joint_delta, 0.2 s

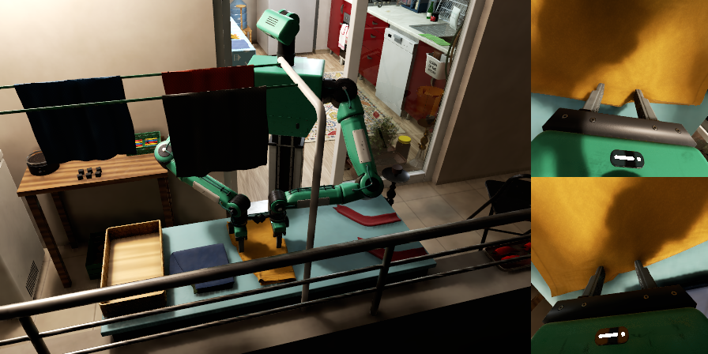R joints 56 30 -90 95 58 -76 -42, 512 -106 820, -1 -1 -100, 93 36 -1, 56. L joints 42 23 -78 99 46 -89 3, 459 42 820, 0 1 -100, -93 -36 0, 56. Torso joints 771. Base. Camera 1677 205 2013, -80 -14 -58, -18 98 1

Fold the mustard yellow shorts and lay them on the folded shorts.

R498499499496499503498500 L498499499496498504498500 B500500500
